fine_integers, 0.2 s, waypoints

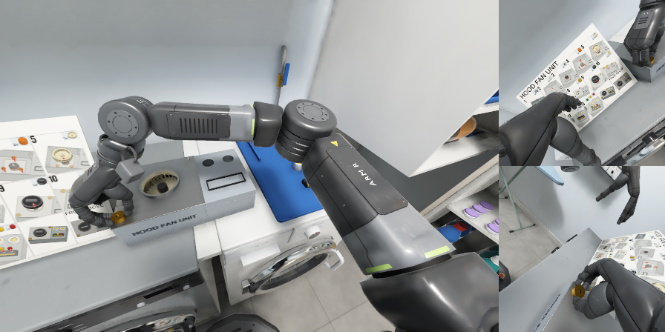R 418 160 110, 0 -1 -100, -18 98 -1, 18, tips 14 30 124, 24 63 125, 7 63 125, -10 40 61, -21 39 55. L 332 422 204, 0 0 -100, -100 9 0, 96, tips 15 12 123, 21 -106 124, 4 -106 125, -13 -107 122, -28 -104 102. Base. Head -20 35. Camera 143 -27 444, 69 -28 -67, -34 -94 5
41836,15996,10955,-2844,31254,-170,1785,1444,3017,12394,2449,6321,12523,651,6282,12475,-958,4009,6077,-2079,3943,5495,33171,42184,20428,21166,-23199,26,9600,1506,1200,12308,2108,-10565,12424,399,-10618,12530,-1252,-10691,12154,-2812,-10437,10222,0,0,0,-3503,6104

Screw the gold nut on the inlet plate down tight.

41742,15945,10931,8345,30307,-59,385,1610,3831,12144,2296,5757,12398,641,5822,12296,-959,4059,5812,-2088,4035,5266,33158,42151,20400,21258,-23125,91,9600,1506,1200,12308,2108,-10564,12424,399,-10618,12530,-1252,-10691,12154,-2813,-10437,10222,35,34,-14,-3411,6110
